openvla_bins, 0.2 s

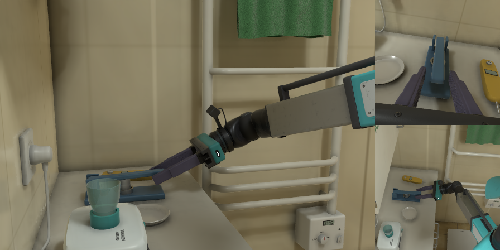R -77 124 908, -88 45 -12, -22 -17 96, 48. Camera 331, 0 -99 -17

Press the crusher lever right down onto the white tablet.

134 124 129 128 128 128 95
